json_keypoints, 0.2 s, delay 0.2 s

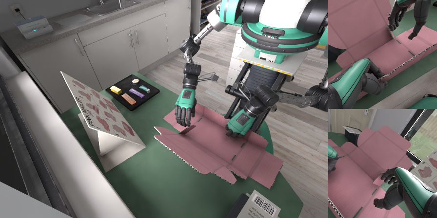R 534 -102 63, 12 19 -97, 94 30 18, 60, tips 15 10 125, 21 85 125, 4 85 125, -12 85 122, -28 87 109. L 439 43 18, -23 -24 -94, -97 11 21, 0, tips 15 -34 123, 19 -47 125, 4 -47 122, -12 -45 120, -28 -49 109. Base. Camera 940 192 643, -46 -53 -71, -69 72 -9
{"right": {"points": [519.7, -125.8, 179.5, 496.5, -114.6, 55.7, 571.7, -90.3, 69.8], "thumb": [14.9, 9.6, 124.5], "index": [21.4, 85.1, 124.7], "middle": [4.4, 84.6, 125.4], "ring": [-12.4, 85.0, 121.7], "little": [-27.5, 86.8, 109.2]}, "left": {"points": [467.1, 71.5, 130.7, 429.7, 44.1, 19.6, 449.1, 41.9, 15.4], "thumb": [15.1, -34.4, 123.3], "index": [19.3, -47.4, 124.6], "middle": [4.3, -47.4, 121.6], "ring": [-11.9, -45.3, 119.6], "little": [-27.9, -49.1, 109.4]}, "base": [0.0, 0.0, 0.000]}

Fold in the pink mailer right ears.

{"right": {"points": [504.7, -190.9, 175.3, 471.7, -184.0, 53.4, 540.4, -143.7, 63.5], "thumb": [14.6, 9.7, 124.5], "index": [21.4, 84.2, 125.7], "ring": [-12.5, 84.9, 121.7], "little": [-28.0, 86.8, 108.9]}, "left": {"points": [465.8, 71.1, 124.1, 427.5, 43.9, 13.2, 446.9, 41.6, 8.9], "thumb": [16.7, -57.9, 114.3], "index": [19.5, -33.8, 118.5], "middle": [4.6, -44.3, 119.6], "ring": [-11.2, -43.7, 118.8], "little": [-27.8, -49.0, 109.4]}}
